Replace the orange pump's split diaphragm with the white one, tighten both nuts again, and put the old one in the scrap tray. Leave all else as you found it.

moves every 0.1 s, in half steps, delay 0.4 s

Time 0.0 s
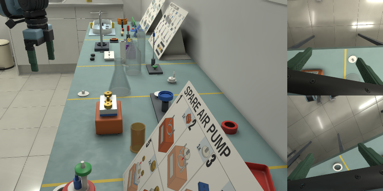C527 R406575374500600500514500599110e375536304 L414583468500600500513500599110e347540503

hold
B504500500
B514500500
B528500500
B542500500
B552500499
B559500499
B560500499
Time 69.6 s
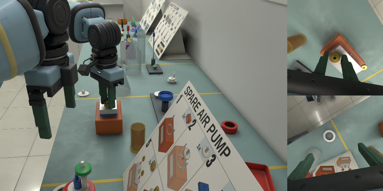C527 R458575366500600500514500599110e427536297 L475601429500600500441500581031e419533480

L500502500500608500500
L500500500500608500500
L500500500500608500500
L500500500500606500500
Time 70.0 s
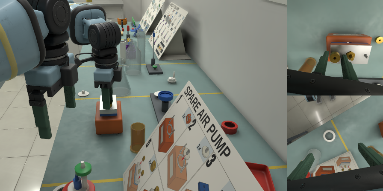C527 R458575366500600500514500599110e427536297 L475601429500600500517500598031e420538482

L500500500500606500500
L500500500500606498500e504520508
L500500500500608500500
L500500500500608500500
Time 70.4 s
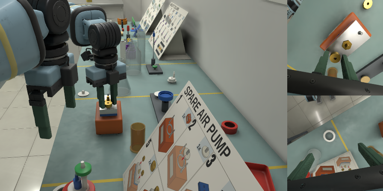C527 R458575366500600500514500599110e427536297 L475601429500600500588500547031e421542483

L500500500500608500500
L500502500500608500500
L500500500498608500500
L500500500498606500500
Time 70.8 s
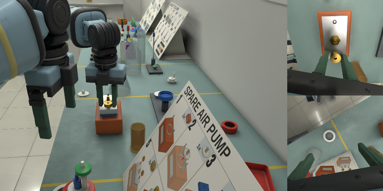C527 R458575366500600500514500599110e427536297 L475601429500600500595500469031e422545484

L500500500500606498500e504514504
L500500500500602498500
L500500500500568500500
L500500500500526500500
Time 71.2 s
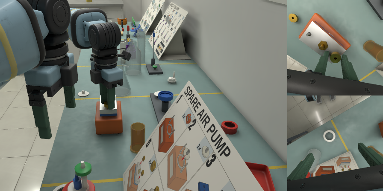C527 R458575366500600500514500599110e427536297 L475601429500600500552500414031e422546485

hold
hold
L500500500500500500469
hold
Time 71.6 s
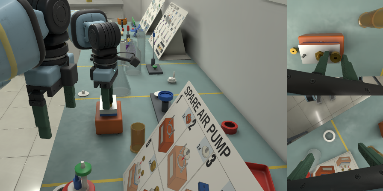C527 R458575366500600500514500599110e427536297 L475601429500600500487500401031e423549485

hold
hold
L500500500500478500500
L500500500500436500500
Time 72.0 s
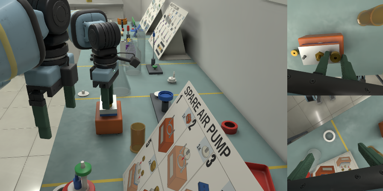C527 R458575366500600500514500599110e427536297 L475601429500600500484500401024e423549485

L500500500500406500500e500496498
L500500500500394500500
L500500500500392502500
L500500502500394502500
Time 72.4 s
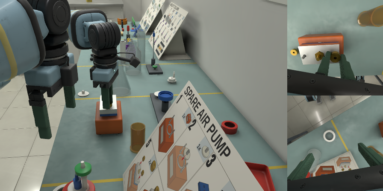C527 R458575366500600500514500599110e427536297 L475601429500600500490500400023e423548485

L500500502500394500500
L500500502500392500500e498494498
L500500502500392502500
L500498502500392502500
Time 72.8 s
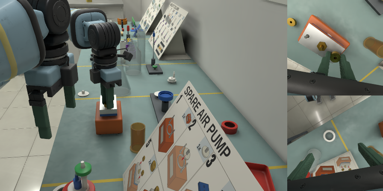C527 R458575366500600500514500599110e427536297 L475601429500600500561500421023e422546485

L500498502500392502500
L498498502500392502500
L498498502500392502500e496488496
L498498502500392502500
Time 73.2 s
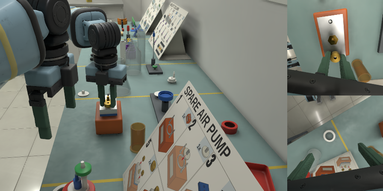C527 R458576366500600500514500599110e427536297 L475601429500600500599500488023e422544484

L498498502500392502500
L498498502500392502500
L498498502500392502500
L498498500500392502500e496486494
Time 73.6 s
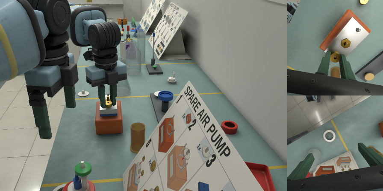C527 R458576366500600500514500599110e427536297 L475601429500600500577500563023e421541483

L496498500500392502500
L496498500498392502500
L496498500498394502500
L498498500500392502500
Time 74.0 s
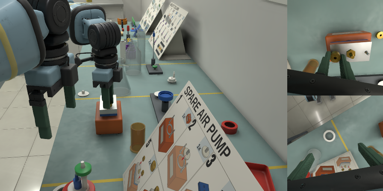C527 R458575366500600500514500599110e427536297 L475601429501600500507500600023e419537481

L498498500500392502500
L498498500500394500500
L498498498500392500500e494478486
L498498498500392500500
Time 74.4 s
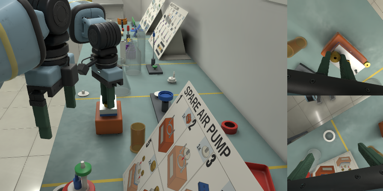C527 R458575366500600500514500599110e427536297 L475601429500600500433500574023e418533480

L500500500500412502500
L500500500500456502500
L500500500500488500500
hold
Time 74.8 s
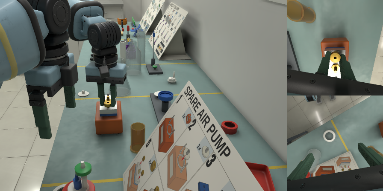C527 R458575366500600500514500599110e427536297 L475600429500600500400500503023e417528476

hold
L500488500
L500476500500502500500
L504468500500506500500
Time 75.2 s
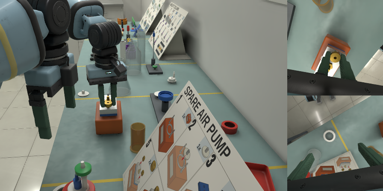C527 R458575366500600500514500599110e427536297 L475600429500600500407500463023e416525474

L514472504500512500500
L542496515500530500500
L570526525500548500500e546544499
L584544529500558500500e558562501
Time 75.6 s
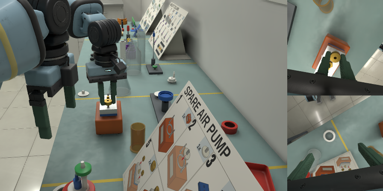C527 R458575366500600500514500599110e427536297 L475598429500600500407500464023e415524474

L584552531500562498500
L574562527500562498500
L562572521500560498500
L542576513500556498500
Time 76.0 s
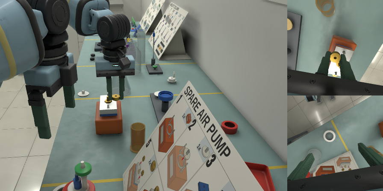C527 R458575366500600500514500599110e427536297 L483597432500600500401500485023e420528473

L524572510500548498500
L508552504498528498500
L502530500
L500518498
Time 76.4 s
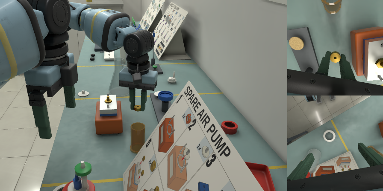C527 R458575366500600500514500599110e427536297 L499610438499600500405499530023e432540471

L500514500
L500508500
hold
hold
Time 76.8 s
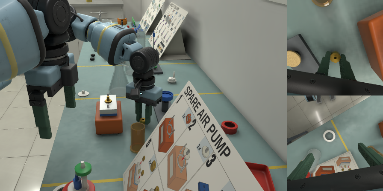C527 R458575366500600500514500599110e427536297 L502622439500600500414500551023e435546471

L500504500500500500511
hold
hold
L500498500
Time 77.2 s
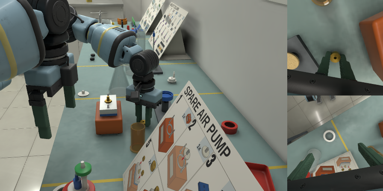C527 R458575366500600500514500599110e427536297 L503624439500600500414500551023e436547470

L500490500
L500474500
L500464500
L500462500
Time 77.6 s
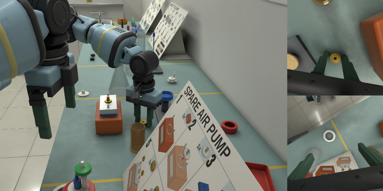C527 R458575366500600500514500599110e427536297 L503624439500600500414500551034e436547470

L500472500
hold
L500498500
hold
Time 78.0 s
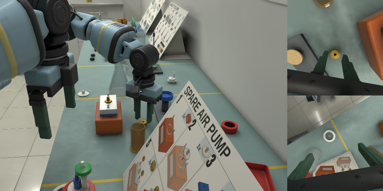C527 R458575366500600500514500599110e427536297 L503619439500600500414500551034e435545471

hold
L494466500502522500540
L486434500502546500540
L462418499500560500540
L434426499500568500540
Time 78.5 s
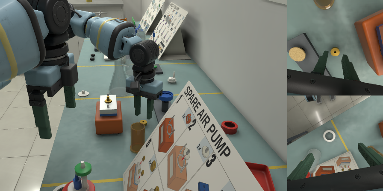C527 R458575366500600500514500599110e427536297 L502616439500600500414500551034e434544471

L410446499500570500539
L400468500500568500500
L408482499502560500500
L426488499502548502500
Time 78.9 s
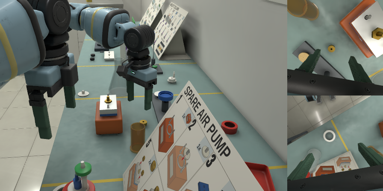C527 R458575366500600500514500599110e427536297 L495601439500600500442500581086e427539476

L458494499500528502500
hold
hold
hold
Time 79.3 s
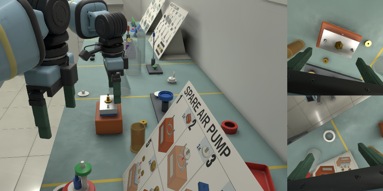C527 R458575366500600500514500599110e427536297 L475595439501600501483500598110e415540487

L498526500
L500548500500498502500e508520506
L500554500e510524506
L500544500
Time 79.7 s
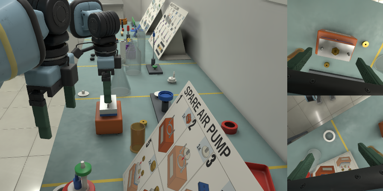C527 R458575366500600500514500599110e427536297 L474595438500600500487500599110e414540487

L500532500
L500520500
L500510500
L500504500
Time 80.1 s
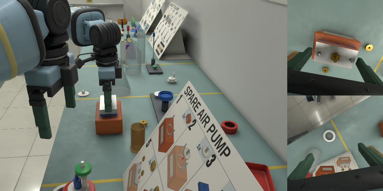C527 R458576366500600500514500599110e427536297 L474604438499600500486500599110e416543488

hold
hold
L500500500500500500460
L500500500500500500460
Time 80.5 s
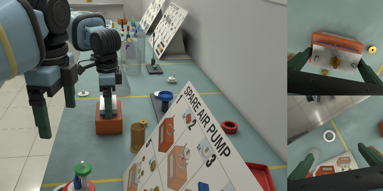C527 R458575366500600500514500599110e427536297 L474608438500600500486500599110e416545489

L500500500500500500460
L500500500500500500490
L500496500500500500490
L500484500500500500490
L500470500
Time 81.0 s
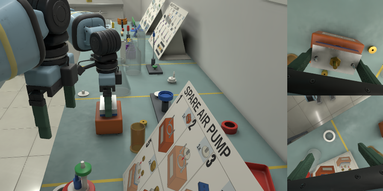C527 R458575366500600500514500599110e427536297 L474608438500600500486500599100e416545489

L500464500
L500460500
L496456498
L486458496
L454476493
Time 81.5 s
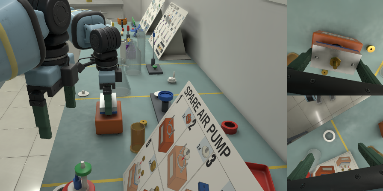C527 R458575366500600500514500599110e427536297 L474605439499600500486500599100e416544488

L420500489
L408524487
L416542487500500500500
L438566489e484544526
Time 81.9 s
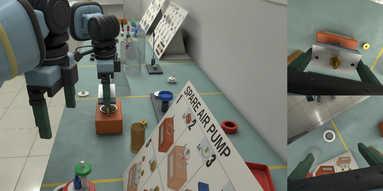C527 R458575366500600500514500599110e427536297 L471596438500600500486500599100e413541489

L460584493
L478586496
L490574500
L496552500
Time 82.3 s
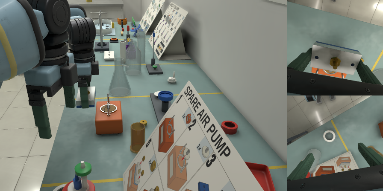C527 R458575366500600500514500599110e427536297 L455601435500600500486500599100e406545495

L498530500
L500516500
L500512500
hold
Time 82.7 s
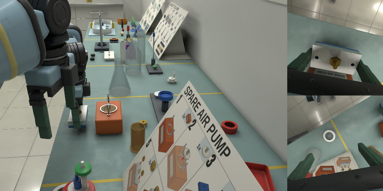C527 R458575366500600500514500599110e427536297 L449619434500600500486500599100e407553498

L500500500
hold
hold
L500502500500500500510
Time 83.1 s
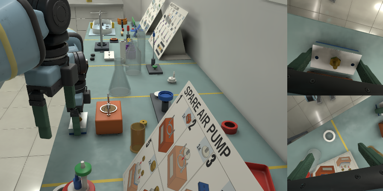C527 R458575366500600500514500599110e427536297 L449624434500600500486500599100e408554498

hold
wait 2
L500486500
L500460500
L500442500
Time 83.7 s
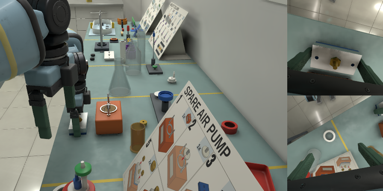C527 R458575366500600500514500599110e427536297 L449625434500600500486500599110e408554498

L500440500
L500456500
L500480500
hold
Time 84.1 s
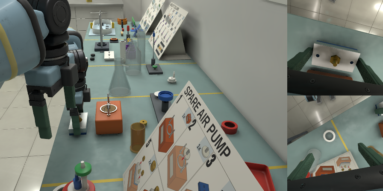C527 R458575366500600500514500599110e427536297 L449621434500600500486500599110e407553498

hold
L506476500500500500460
L518450502500500500460
L542444505500500500460e512476486
